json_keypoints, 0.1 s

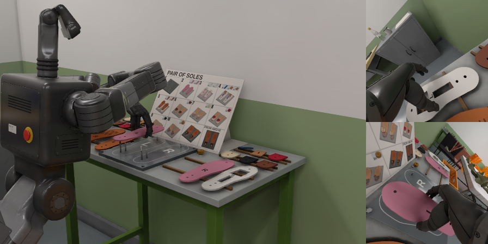R 456 58 74, 0 0 -100, 0 -100 0, 75, tips 15 3 125, 24 94 126, 6 92 126, -10 43 56, -22 42 51. L 435 424 45, 0 0 -100, 0 -100 0, 90, tips 15 6 124, 24 -100 125, 6 -100 125, -10 -40 66, -21 -39 60. Base. Camera -690 -1274 582, 70 67 -26, 69 -72 -1
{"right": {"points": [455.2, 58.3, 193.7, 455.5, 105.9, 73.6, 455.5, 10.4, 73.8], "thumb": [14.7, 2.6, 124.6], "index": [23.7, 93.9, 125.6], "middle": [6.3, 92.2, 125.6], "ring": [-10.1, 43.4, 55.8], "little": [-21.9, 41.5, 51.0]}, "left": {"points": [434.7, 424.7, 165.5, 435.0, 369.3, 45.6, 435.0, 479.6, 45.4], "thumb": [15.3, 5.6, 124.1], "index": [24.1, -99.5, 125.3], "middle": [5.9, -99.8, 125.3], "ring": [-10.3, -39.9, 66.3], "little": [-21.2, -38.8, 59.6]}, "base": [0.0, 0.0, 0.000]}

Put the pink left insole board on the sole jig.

{"right": {"points": [455.1, 58.3, 187.5, 455.5, 98.5, 67.4, 455.5, 17.6, 67.5], "thumb": [16.1, 24.0, 124.1], "index": [23.5, 82.4, 126.5], "middle": [5.7, 81.6, 124.3], "ring": [-10.3, 43.7, 55.6], "little": [-21.3, 40.8, 51.6]}, "left": {"points": [434.8, 424.6, 165.4, 435.2, 369.0, 45.5, 435.2, 479.9, 45.3], "thumb": [15.2, 6.3, 124.6], "middle": [5.9, -99.6, 125.3], "ring": [-10.3, -40.0, 66.7], "little": [-20.9, -38.7, 59.5]}, "base": [0.0, -0.1, 0.000]}
